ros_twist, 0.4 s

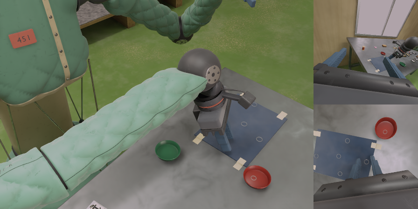R 713 182 847, 32 21 -92, 55 -84 0, 28. L 538 520 1023, 93 -35 -11, -36 -93 -2, 110. Camera 1034 -293 1501, -55 46 -70, 64 77 -1

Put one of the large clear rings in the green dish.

right_twist: {linear: {x: 0.002, y: 0.001, z: -0.015}, angular: {x: 0.00, y: 0.00, z: 0.00}}
right_gripper: {position: 0.025}
left_twist: {linear: {x: 0.000, y: 0.000, z: 0.000}, angular: {x: 0.00, y: 0.00, z: 0.00}}
left_gripper: {position: 0.110}
